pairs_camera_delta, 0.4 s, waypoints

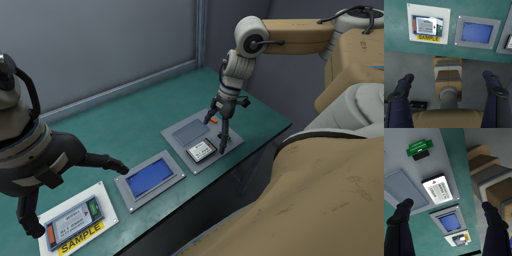R 72 21 597, -21 78 59, 27 62 -73, 126, tips 0 -74 146, 0 74 147. L -186 118 305, 0 67 75, 71 -53 47, 126, tips 0 75 146, 0 -74 147. Base. Camera 578, 0 -66 -75

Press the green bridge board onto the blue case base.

R: position x=+21 y=-48 z=+20 rotation rx=+13.3 ry=-6.9 rz=-22.2 index index_x=+0 index_y=+0 index_z=+0 | L: position x=+0 y=+0 z=+0
